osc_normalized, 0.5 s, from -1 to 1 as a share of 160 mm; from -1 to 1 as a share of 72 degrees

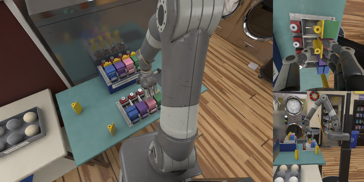R 442 -43 989, -16 -5 -99, -95 -28 17, 23, tips 0 -25 175, 30 21 178, 0 22 178, -30 21 178. Base. Head -14 56. Camera 9 139 1704, 54 -14 -83, -25 -97 0

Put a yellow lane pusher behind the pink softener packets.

[0.002, 0.000, -0.081, 0.000, 0.000, 0.000, 0.89, 0.000, 0.000, 0.000, 0.000, 0.000, 0.000, 0.000, 0.000, 0.000, 0.000, 0.000, 0.000, 0.000, 0.000, 0.000, 0.000, 0.000]
